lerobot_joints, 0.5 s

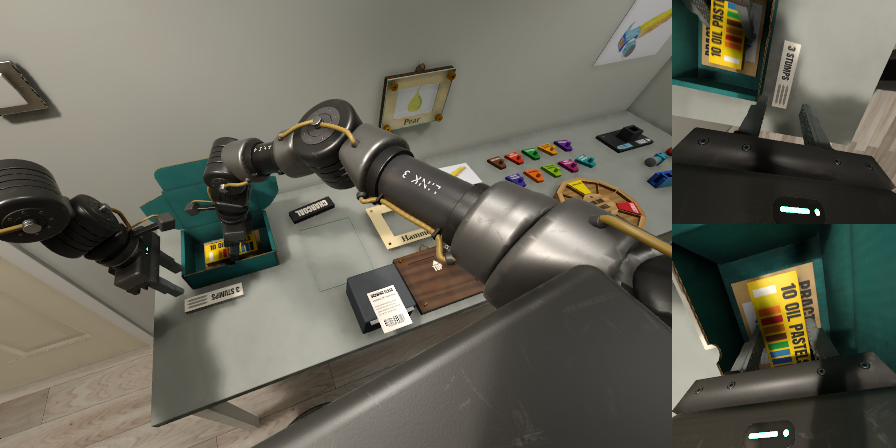R joints 83 -7 -121 48 -48 19 -109, 621 24 34, 3 26 -97, 99 -12 0, 58. L joints 103 23 -128 101 -42 11 -108, 519 140 126, -3 -26 -97, -99 11 0, 46. Torso joints 760. Base. Head -26 52. Camera 118 -33 670, 56 -27 -78, -44 -90 0
{"right_j1.pos": 83.1, "right_j2.pos": -6.9, "right_j3.pos": -120.8, "right_j4.pos": 48.2, "right_j5.pos": -47.7, "right_j6.pos": 19.3, "right_j7.pos": -108.6, "right_grip.pos": 52, "left_j1.pos": 103.0, "left_j2.pos": 23.2, "left_j3.pos": -127.6, "left_j4.pos": 101.0, "left_j5.pos": -41.7, "left_j6.pos": 11.2, "left_j7.pos": -108.5, "left_grip.pos": 42, "t1.pos": 760.1, "forward.pos": 0.0, "left.pos": 0.0, "turn_left.pos": 0.0, "pan.pos": -25.8, "tilt.pos": 51.5}

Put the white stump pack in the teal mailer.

{"right_j1.pos": 84.3, "right_j2.pos": -6.2, "right_j3.pos": -120.1, "right_j4.pos": 50.1, "right_j5.pos": -48.5, "right_j6.pos": 18.9, "right_j7.pos": -108.0, "right_grip.pos": 62, "left_j1.pos": 102.3, "left_j2.pos": 22.5, "left_j3.pos": -127.5, "left_j4.pos": 100.6, "left_j5.pos": -41.6, "left_j6.pos": 10.7, "left_j7.pos": -108.2, "left_grip.pos": 42, "t1.pos": 760.1, "forward.pos": 0.0, "left.pos": 0.0, "turn_left.pos": 0.0, "pan.pos": -25.8, "tilt.pos": 51.5}
